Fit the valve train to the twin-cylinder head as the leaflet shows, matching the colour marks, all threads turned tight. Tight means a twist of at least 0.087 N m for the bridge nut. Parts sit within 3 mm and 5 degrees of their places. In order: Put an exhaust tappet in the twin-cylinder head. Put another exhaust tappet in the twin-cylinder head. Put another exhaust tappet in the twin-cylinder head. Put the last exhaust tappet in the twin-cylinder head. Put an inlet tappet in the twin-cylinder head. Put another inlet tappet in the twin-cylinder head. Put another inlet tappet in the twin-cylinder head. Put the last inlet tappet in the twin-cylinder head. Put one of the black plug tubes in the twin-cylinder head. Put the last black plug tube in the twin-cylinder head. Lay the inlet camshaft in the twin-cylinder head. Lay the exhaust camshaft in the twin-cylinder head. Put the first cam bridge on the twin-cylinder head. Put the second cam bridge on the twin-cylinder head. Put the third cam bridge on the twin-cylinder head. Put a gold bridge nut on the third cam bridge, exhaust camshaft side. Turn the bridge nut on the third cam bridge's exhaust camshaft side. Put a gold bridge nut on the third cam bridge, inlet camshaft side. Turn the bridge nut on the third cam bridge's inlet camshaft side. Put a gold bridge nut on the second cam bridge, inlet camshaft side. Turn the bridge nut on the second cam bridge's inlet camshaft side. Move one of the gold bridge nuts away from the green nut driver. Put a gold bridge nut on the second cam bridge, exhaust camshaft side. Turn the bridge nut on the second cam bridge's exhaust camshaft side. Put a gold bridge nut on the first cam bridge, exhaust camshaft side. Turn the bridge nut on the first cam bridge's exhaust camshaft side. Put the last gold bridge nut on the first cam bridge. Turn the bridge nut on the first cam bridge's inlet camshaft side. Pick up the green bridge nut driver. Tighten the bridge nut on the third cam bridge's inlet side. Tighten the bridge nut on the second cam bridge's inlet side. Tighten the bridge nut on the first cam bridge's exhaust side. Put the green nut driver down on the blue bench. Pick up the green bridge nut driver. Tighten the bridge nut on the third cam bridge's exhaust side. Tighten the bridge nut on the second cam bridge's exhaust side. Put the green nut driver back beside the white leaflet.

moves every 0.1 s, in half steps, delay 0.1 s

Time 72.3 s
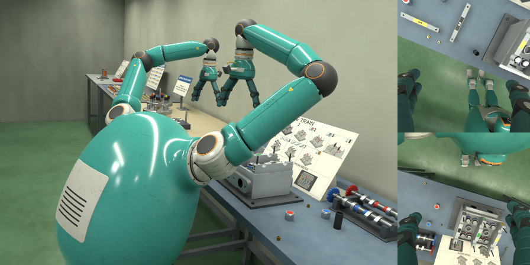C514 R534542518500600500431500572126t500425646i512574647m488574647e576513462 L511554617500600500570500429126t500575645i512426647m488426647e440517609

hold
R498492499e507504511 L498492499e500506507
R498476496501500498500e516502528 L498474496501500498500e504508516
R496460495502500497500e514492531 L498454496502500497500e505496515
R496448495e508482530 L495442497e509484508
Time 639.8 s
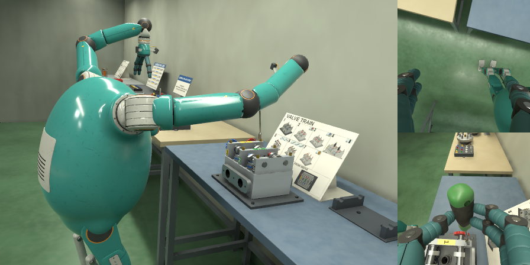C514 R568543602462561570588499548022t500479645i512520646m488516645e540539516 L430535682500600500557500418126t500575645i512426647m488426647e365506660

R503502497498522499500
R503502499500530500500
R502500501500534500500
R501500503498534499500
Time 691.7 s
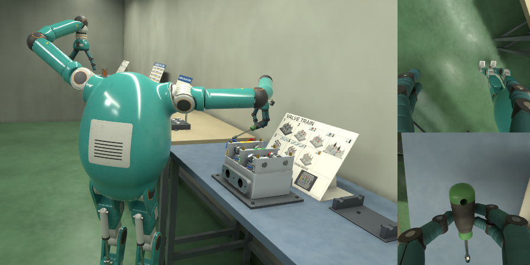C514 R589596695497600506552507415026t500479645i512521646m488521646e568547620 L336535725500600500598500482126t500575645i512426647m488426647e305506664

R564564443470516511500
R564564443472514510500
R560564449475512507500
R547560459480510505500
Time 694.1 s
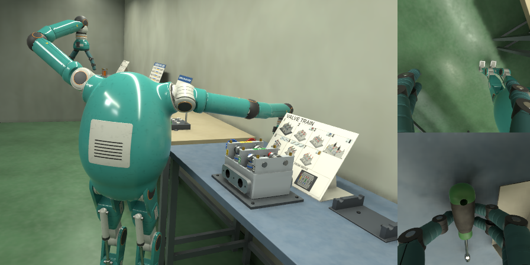C514 R609627676481595476537484409026t500478645i512521646m488521646e563564642 L336535725500600500598500482126t500575645i512426647m488426647e305506664

hold
hold
hold
R500502500
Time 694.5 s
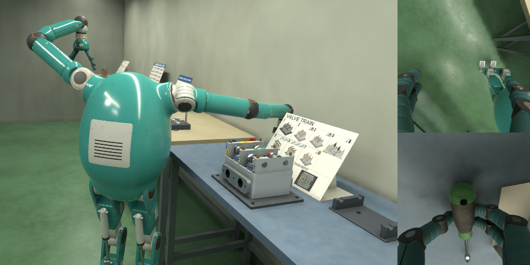C514 R608628676481595476537484409026t500478645i512521646m488521646e563564642 L336535725500600500598500482126t500575645i512426647m488426647e305506664

R500506500
R500508500
R500508500
R500508500
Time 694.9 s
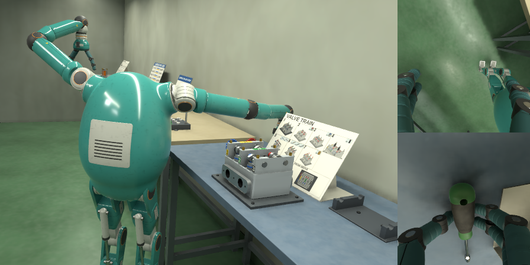C514 R609629676481595476538484409026t500478645i512521646m488521646e563565643 L336535725500600500598500482126t500575645i512426647m488426647e305506664

R500508500
hold
hold
R500504500
hold
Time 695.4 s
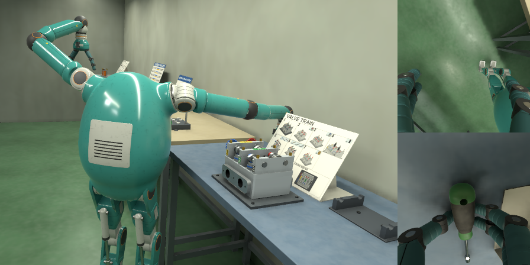C514 R609630676481595476538484409026t500478645i512521646m488521646e562565643 L336535725500600500598500482126t500575645i512426647m488426647e305506664

R500500500
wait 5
R499500498t500519493i500485495m500485495
Rt500505499i500496499m500496499
Rt500499500i500501500m500501500
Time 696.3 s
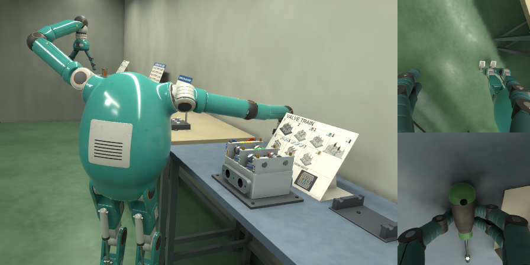C514 R609630676481595476538484409026t500478645i512521646m488521646e562565643 L336535725500600500598500482126t500575645i512426647m488426647e305506664

Rt500498500i500502500m500502500
Rt500497499i500503500m500504500
Rt500495499i500505500m500505500
R500502500t500490499i500509500m500509500
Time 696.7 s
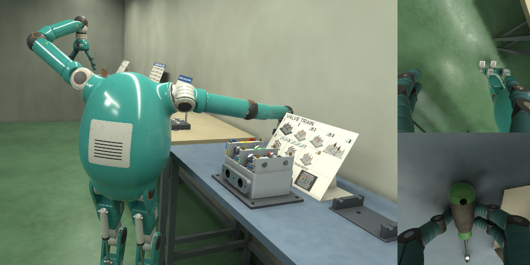C514 R609630676481595476537484409031t500475646i512523646m488524646e562565643 L336535725500600500598500482126t500575645i512426647m488426647e305506664

Rt500491500m500507500
Rt500492500
Rt500494501
Rt500495501
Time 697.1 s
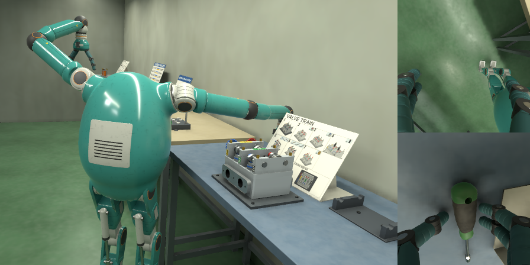C514 R609630676481595476538484409047t500468645i512531646m488531646e562565643 L336535725500600500598500482126t500575645i512426647m488426647e305506664

hold
Rt500496501
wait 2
R498480501t500497501
R496458500
R484434494t500501500
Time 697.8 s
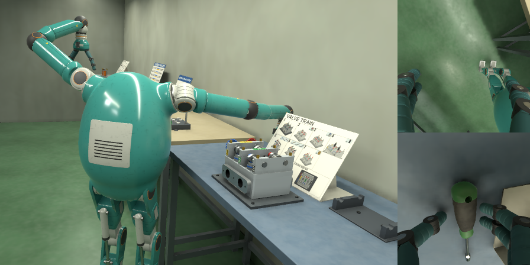C514 R608628676481595476538485409051t500464646i512532646m488532646e563565642 L336535725500600500598500482126t500575645i512426647m488426647e305506664

R465424491500498500500t500503500
R448432486504490500500
R433446482507480501500e516444408
R420452479512468503500e508418409
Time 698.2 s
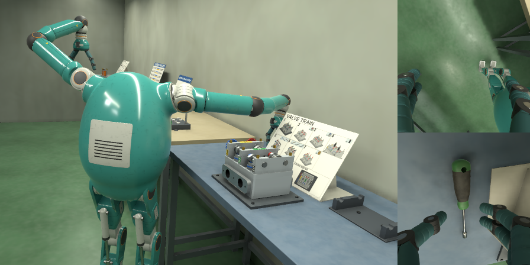C514 R602614674482596477540486410050t500465646i512532646m488532646e567558628 L336535725500600500598500482126t500575645i512426647m488426647e305506664

R413452477518456505500e494398413 Le502494495
R420456479517450503500
R425470485514450502500e460352470
R432468491517450503500e438334493
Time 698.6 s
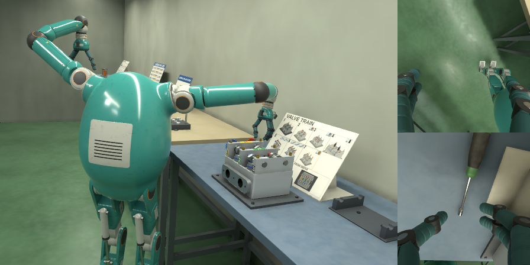C514 R585604669488598482566495425049t500466646i512532646m488532646e566537610 L336536725500600500598500482126t500575645i512426647m488426647e305505664

R427468484518446501500e430358490
R420466477519438498500 Le497506503
R418466473518438496500
R422478473514442498500e453454449
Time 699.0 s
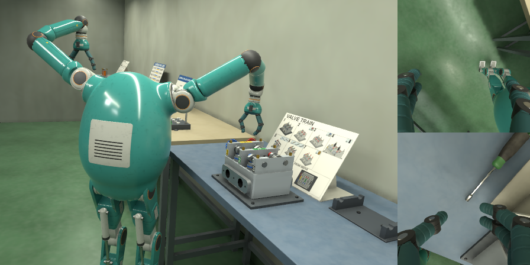C514 R568596666494599491591501459049t500466646i512532646m488532646e551505607 L336535725500600500598500482126t500575645i512426647m488426647e305506664

R442486482512452497500e472482451
R460500489509464496500e487498466
R480504494504478498500e496502482
R493502499e501502493
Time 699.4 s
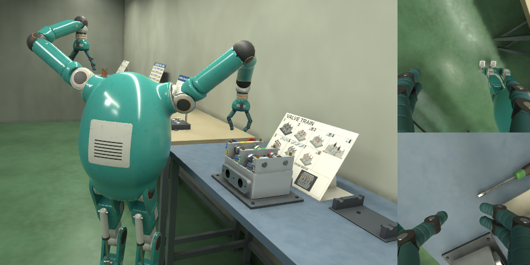C514 R555593662500600499600500495049t500466646i512532646m488532646e544499597 L336535725500600500598500482126t500575645i512426647m488426647e305507664

Re502502499
R500500500
hold
hold
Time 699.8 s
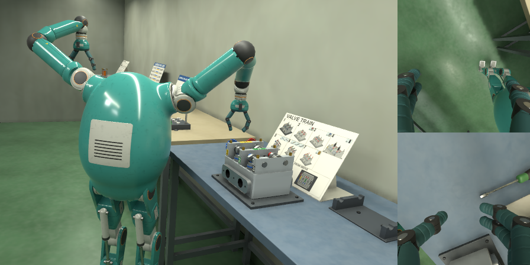C514 R554594662500600499600500499049t500466646i512532646m488532646e544499596 L336535725500600500598500482126t500575645i512426647m488426647e305507664

hold
hold
hold
hold
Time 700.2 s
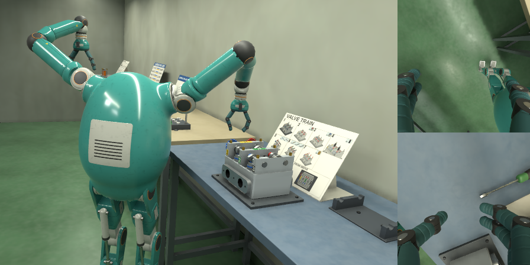C514 R554594662500600499600500498049t500466646i512532646m488532646e544499596 L336535725500600500598500482126t500575645i512426647m488426647e305507664

hold
hold
hold
hold
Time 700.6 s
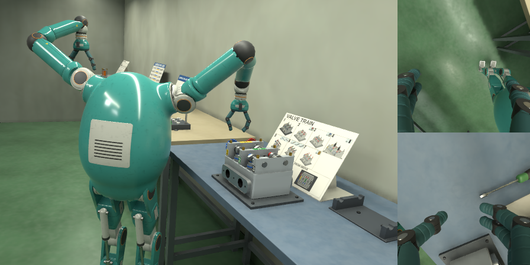C514 R554594662500600499600500498049t500466646i512532646m488532646e544499596 L336535725500600500598500482126t500575645i512426647m488426647e305507664

done
